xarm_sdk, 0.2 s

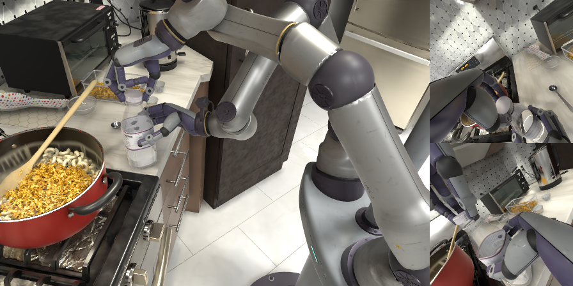R 593 -100 94, 87 35 -35, 38 -93 0, 62, tips 17 9 137, 26 87 138, 6 87 138, -15 87 134. L 596 -95 203, 13 6 -99, -98 -13 -14, 33, tips 17 -26 136, 25 -77 138, 6 -75 138, -11 -29 78. Camera 432 522 579, -3 -77 -64, -100 0 6
right.set_servo_cartesian([592.7, -100.1, 94.4, 179.8, -69.5, 22.4])
right.set_gripper_position(500)
right.move_thumb(17.4, 8.6, 137.1)
right.move_index(25.7, 87.1, 138.3)
right.move_middle(5.5, 87.2, 137.8)
right.move_ring(-15.0, 87.4, 134.0)
left.set_servo_cartesian([595.6, -94.6, 203.4, -172.0, 2.1, -81.9])
left.set_gripper_position(269)
left.move_thumb(16.8, -26.2, 136.4)
left.move_index(24.8, -77.1, 137.6)
left.move_middle(5.5, -75.1, 137.7)
left.move_ring(-10.9, -28.5, 78.0)

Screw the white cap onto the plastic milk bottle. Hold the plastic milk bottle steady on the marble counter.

right.set_servo_cartesian([592.7, -100.1, 94.6, 179.7, -69.5, 22.6])
right.set_gripper_position(379)
right.move_thumb(17.4, 20.6, 136.1)
right.move_index(26.7, 83.0, 138.0)
right.move_middle(4.5, 82.0, 136.8)
right.move_ring(-16.0, 85.4, 134.2)
left.set_servo_cartesian([595.6, -94.6, 203.3, -172.0, 2.1, -81.9])
left.set_gripper_position(152)
left.move_thumb(17.8, -47.3, 131.3)
left.move_index(23.8, -66.2, 134.7)
left.move_middle(5.5, -65.1, 134.5)
left.move_ring(-10.9, -27.5, 73.0)
